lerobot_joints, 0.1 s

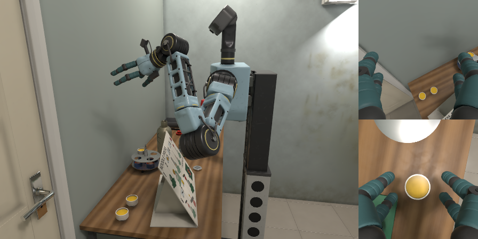R joints -46 -2 38 122 6 -67 142, 154 -507 79, 8 -41 -91, -98 -19 -1, 67, tips 19 -42 131, 19 42 131, -19 42 131, -19 -42 131. L joints 14 57 43 142 86 -95 98, 394 301 583, 81 -31 -50, -44 -89 -16, 112, tips 19 66 131, 19 -66 131, -19 -66 131, -19 66 131. Torso joints 819. Base. Camera 61 1133 684, 18 -94 -28, -98 -18 -1
{"right_j1.pos": -45.5, "right_j2.pos": -1.8, "right_j3.pos": 37.9, "right_j4.pos": 122.2, "right_j5.pos": 6.0, "right_j6.pos": -66.7, "right_j7.pos": 141.5, "right_grip.pos": 60, "right_thumb_x.pos": 18.8, "right_thumb_y.pos": -41.9, "right_thumb_z.pos": 131.1, "right_index_x.pos": 18.6, "right_index_y.pos": 41.7, "right_index_z.pos": 131.1, "right_middle_x.pos": -18.6, "right_middle_y.pos": 42.1, "right_middle_z.pos": 131.1, "right_ring_x.pos": -18.6, "right_ring_y.pos": -42.2, "right_ring_z.pos": 131.2, "left_j1.pos": 14.0, "left_j2.pos": 56.9, "left_j3.pos": 42.6, "left_j4.pos": 141.8, "left_j5.pos": 86.4, "left_j6.pos": -95.3, "left_j7.pos": 97.6, "left_grip.pos": 100, "left_thumb_x.pos": 18.6, "left_thumb_y.pos": 66.1, "left_thumb_z.pos": 131.0, "left_index_x.pos": 18.6, "left_index_y.pos": -66.1, "left_index_z.pos": 131.0, "left_middle_x.pos": -18.6, "left_middle_y.pos": -66.1, "left_middle_z.pos": 131.0, "left_ring_x.pos": -18.6, "left_ring_y.pos": 66.1, "left_ring_z.pos": 131.0, "t1.pos": 819.4, "forward.pos": 0.0, "left.pos": 0.0, "turn_left.pos": 0.0}

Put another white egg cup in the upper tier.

{"right_j1.pos": -44.6, "right_j2.pos": -1.3, "right_j3.pos": 37.9, "right_j4.pos": 120.3, "right_j5.pos": 5.9, "right_j6.pos": -65.9, "right_j7.pos": 141.5, "right_grip.pos": 61, "right_thumb_x.pos": 18.8, "right_thumb_y.pos": -41.5, "right_thumb_z.pos": 131.0, "right_index_x.pos": 18.6, "right_index_y.pos": 41.3, "right_index_z.pos": 131.3, "right_middle_x.pos": -18.6, "right_middle_y.pos": 43.0, "right_middle_z.pos": 131.0, "right_ring_x.pos": -18.6, "right_ring_y.pos": -42.2, "right_ring_z.pos": 131.2, "left_j1.pos": 14.0, "left_j2.pos": 56.9, "left_j3.pos": 42.5, "left_j4.pos": 141.8, "left_j5.pos": 86.4, "left_j6.pos": -95.3, "left_j7.pos": 97.6, "left_grip.pos": 100, "left_thumb_x.pos": 18.6, "left_thumb_y.pos": 66.1, "left_thumb_z.pos": 131.0, "left_index_x.pos": 18.6, "left_index_y.pos": -66.2, "left_index_z.pos": 131.0, "left_middle_x.pos": -18.6, "left_middle_y.pos": -66.2, "left_middle_z.pos": 131.0, "left_ring_x.pos": -18.6, "left_ring_y.pos": 66.2, "left_ring_z.pos": 131.0, "t1.pos": 819.4, "forward.pos": 0.0, "left.pos": 0.0, "turn_left.pos": 0.0}
